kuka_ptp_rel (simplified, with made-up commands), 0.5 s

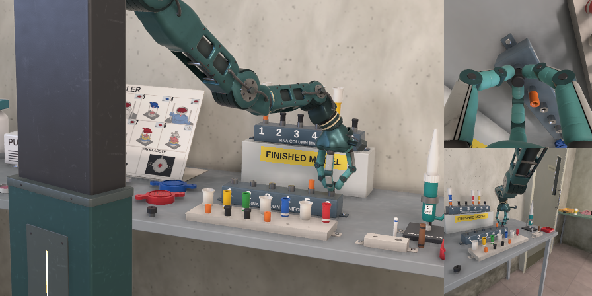R joints 10 44 46 -26 -58 -138, 644 -142 81, 0 0 -100, -71 70 0, 16, tips 0 -14 151, 13 8 151, -16 9 151. Torso joints 787. Base. Camera -1018 -1038 551, 78 59 -20, 61 -79 3

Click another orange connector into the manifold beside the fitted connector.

PTP_REL {A1 -0.22, A2 -7.00, A3 20.24, A4 2.51, A5 -12.14, A6 -5.79}
GRIP(33.8)
SET_thumb({thumb_x 0.0, thumb_y -7.4, thumb_z 1.0})
SET_index({index_x 5.1, index_y 2.7, index_z 1.0})
SET_middle({middle_x -3.8, middle_y 1.8, middle_z 1.1})
